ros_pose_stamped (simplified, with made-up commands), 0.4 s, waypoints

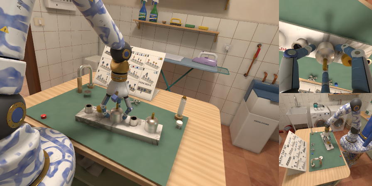R 419 -61 73, -1 -1 -100, 10 99 -1, 61, tips 0 -39 146, 33 19 146, -33 19 147. Base. Camera -48 -334 440, 84 33 -44, 42 -90 13
pose: {position: {x: 0.4188, y: -0.0609, z: 0.0733}, orientation: {x: -0.052, y: -0.999, z: 0.005, w: 0.003}}
gripper: {position: 0.0611}
thumb: {thumb_x: 0.0000, thumb_y: -0.0388, thumb_z: 0.1464}
index: {index_x: 0.0331, index_y: 0.0194, index_z: 0.1464}
middle: {middle_x: -0.0334, middle_y: 0.0191, middle_z: 0.1466}
base: {forward: 0.0000, left: 0.0000, turn_left: 0.000}

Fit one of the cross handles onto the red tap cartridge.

pose: {position: {x: 0.4221, y: -0.0612, z: 0.1194}, orientation: {x: -0.052, y: -0.999, z: 0.005, w: 0.003}}
gripper: {position: 0.0540}
thumb: {thumb_x: 0.0000, thumb_y: -0.0359, thumb_z: 0.1453}
index: {index_x: 0.0292, index_y: 0.0163, index_z: 0.1454}
middle: {middle_x: -0.0284, middle_y: 0.0171, middle_z: 0.1456}
